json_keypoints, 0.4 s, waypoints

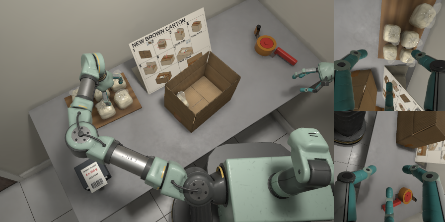R 518 -321 210, 11 63 -77, 92 22 32, 66, tips 0 -41 147, 36 21 147, -35 20 146. L 494 540 237, 11 -2 -99, 43 90 3, 109, tips 0 62 147, 54 -31 147, -54 -31 147. Base. Camera -61 309 1252, 40 -2 -92, -4 -100 0
{"right": {"points": [504.3, -397.2, 302.3, 478.1, -330.9, 196.5, 557.6, -311.7, 224.1], "thumb": [0.0, -41.3, 146.6], "index": [35.9, 20.9, 146.5], "middle": [-35.3, 20.2, 146.3]}, "left": {"points": [480.8, 542.7, 356.3, 521.7, 598.4, 239.0, 466.3, 482.4, 235.1], "thumb": [0.0, 62.5, 146.8], "index": [54.3, -30.8, 146.8], "middle": [-53.7, -31.2, 146.6]}, "base": [0.0, 0.0, 0.000]}

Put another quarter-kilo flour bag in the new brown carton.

{"right": {"points": [504.2, -397.0, 302.3, 477.9, -330.7, 196.5, 557.7, -311.4, 224.2], "thumb": [0.0, -41.0, 146.7], "index": [36.2, 20.5, 146.4], "middle": [-35.4, 20.3, 146.2]}, "left": {"points": [476.4, 594.4, 327.6, 482.3, 653.7, 205.1, 501.1, 526.3, 212.2], "thumb": [0.0, 62.8, 146.8], "index": [54.7, -30.9, 146.7], "middle": [-53.9, -30.8, 146.4]}, "base": [0.0, -0.2, 0.000]}
